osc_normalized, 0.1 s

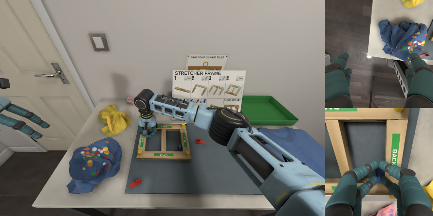R 523 5 845, 1 0 -100, 15 99 0, 0, tips 19 -7 130, 19 6 130, -19 10 131, -19 -9 132. L 399 373 1082, 0 0 -100, 0 -100 0, 112, tips 19 66 131, 19 -66 131, -19 -66 131, -19 66 131. Base. Camera 137 -10 1357, 74 -11 -66, -14 -99 0

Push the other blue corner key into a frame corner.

[0.000, 0.000, 0.000, 0.000, 0.000, 0.000, 1.00, 0.000, -0.012, -0.001, 0.000, 0.013, -0.003, 0.000, 0.006, 0.001, 0.000, -0.010, 0.001, 0.000, 0.000, 0.000, 0.000, 0.000, 0.000, -1.00, 0.000, 0.000, 0.000, 0.000, 0.000, 0.000, 0.000, 0.000, 0.000, 0.000, 0.000, 0.000, 0.000, 0.000, 0.000]
